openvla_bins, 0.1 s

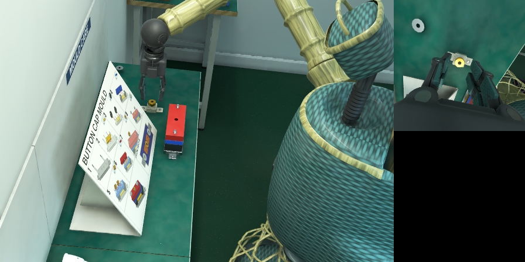R -151 -132 1638, -9 73 68, 99 9 4, 46. Camera 1099, 10 -73 -67

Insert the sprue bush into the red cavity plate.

128 133 133 127 128 128 104
